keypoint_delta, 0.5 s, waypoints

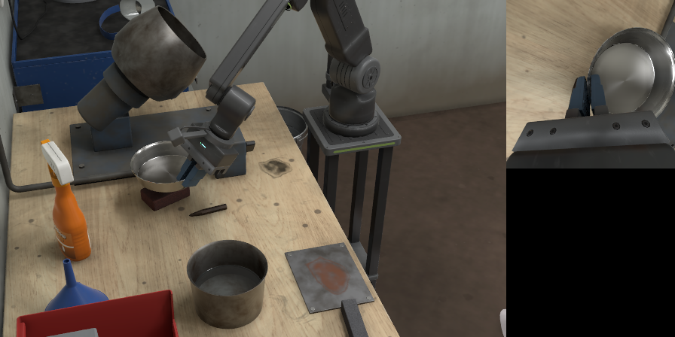R -134 843 1146, -54 83 -12, -66 -33 67, 7. Camera 1835, 0 58 81, 100 1 0

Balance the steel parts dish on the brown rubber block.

R489525502495497506505502496
